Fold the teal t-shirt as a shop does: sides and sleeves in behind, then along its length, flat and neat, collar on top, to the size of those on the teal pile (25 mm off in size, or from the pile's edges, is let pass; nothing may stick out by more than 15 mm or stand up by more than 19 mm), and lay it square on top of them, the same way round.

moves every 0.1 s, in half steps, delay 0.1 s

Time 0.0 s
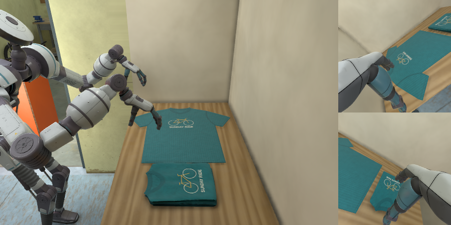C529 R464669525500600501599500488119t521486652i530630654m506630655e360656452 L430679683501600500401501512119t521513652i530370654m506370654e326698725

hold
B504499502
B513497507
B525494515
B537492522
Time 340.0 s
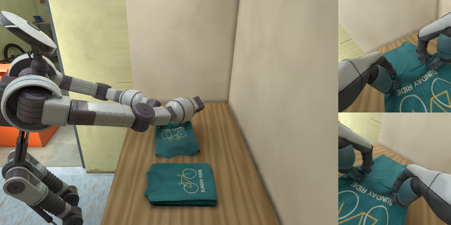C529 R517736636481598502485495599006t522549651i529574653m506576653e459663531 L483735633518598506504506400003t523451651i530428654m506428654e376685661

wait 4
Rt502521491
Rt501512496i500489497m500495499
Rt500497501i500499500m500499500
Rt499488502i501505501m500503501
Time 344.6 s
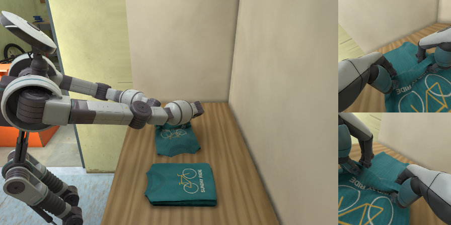C529 R516744639481598506485492598008t523550649i529576652m506579652e455665538 L483735633518598506504506400003t523451651i530428654m507428654e376685661

R499502497502500501500t501515495i500487497m500494499
Rt501514496i500488497
Rt500512496i500489497m500495499
Rt500513496i500488497m500494499
hold
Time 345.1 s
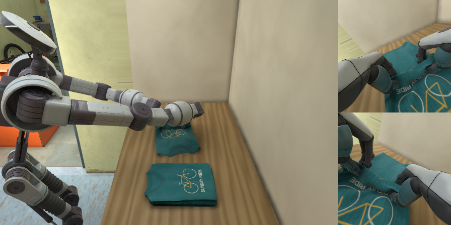C529 R516744638481598507485491598007t523549650i530576654m506577653e455666537 L483735633518598506504506400003t523451651i530428654m507428654e376685661

Rt501516494i500486495m500493498
Rt501519492i500484494m500492497
Rt501520492i499483494m501491497
hold
hold
Rt501521492i500482494m500492497
hold
hold
Rm500491497
Rt501522491i500481493
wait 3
Rm501491496 Lt502477490m500509496
Lt501484494i499514495m500506498
Lt499498499i500504498m499501499
Lt498508501i500497500m500497500
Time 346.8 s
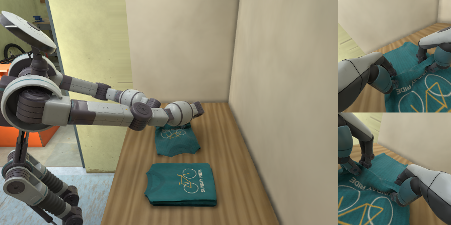C529 R516744638481598507485490598005t524550651i529576654m506576654e455666537 L483735633518598506504506400003t523451652i530428654m506427654e376686661

Lt498509502
Lt498509502i500496501m500497501
Lt499507502i500497501m500497501
Lt500504500i500497500m500497500
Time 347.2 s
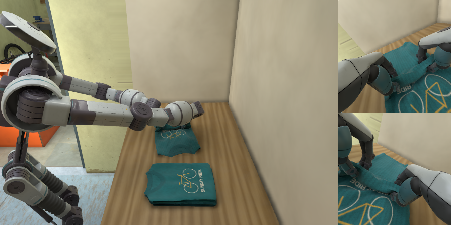C529 R516744638481598507485490598005t524550651i529576654m506576654e455666537 L483735633518598506504506400017t521461654i530424655m506424655e376685661

Lt500501500
Lm500499500
Li500499500m500499500
Lt500502499i500497500m500497500
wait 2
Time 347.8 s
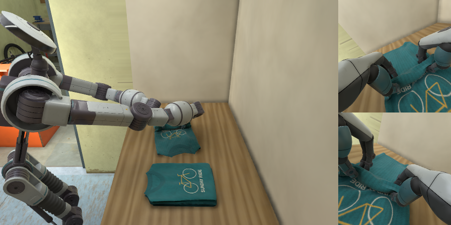C529 R516744638481598507485490598005t524550651i529576654m506575654e455666537 L483735633518598506504506400022t521463653i530421654m506420654e376685661

Lt500502500m500499500
L500502500t500504500i500497500m500497500
L500504500t501503500
L500506500t501505500i500495500m500495500
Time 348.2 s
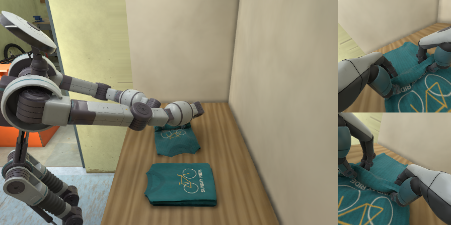C529 R516744638481598507485490598005t524550651i529576654m506575654e455666537 L483736633518598506504506400030t521467653i530417654m506417654e376686661

L502506501t500502500i500498500m500498500
L502506501t500504500i500495500m500496500
L500508500t500502500i500498500m500498500
L500508500t500505500i500495500m500495500
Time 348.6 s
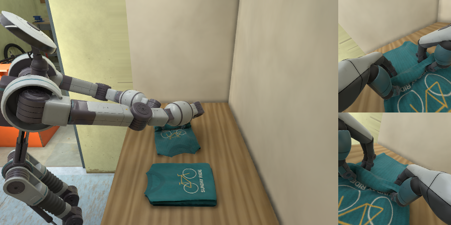C529 R516744638481598507485490598005t524550651i529576654m506575654e455666537 L483737633518598506504506400037t521471653i530413654m506413654e376686661

L500510500t500505500i500496500m500495500
L500512500
L500516500
L502516501
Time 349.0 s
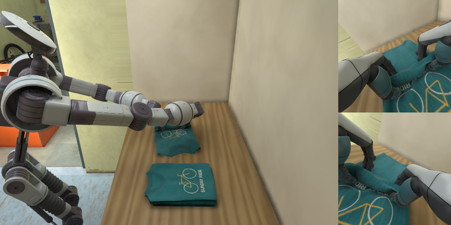C529 R516744638481598507485490598005t524550651i529576654m506575654e455666537 L483740633518598506504506400046t521475653i530409654m506408654e375687660

L502518501
L499516502
L499514502
L499510502
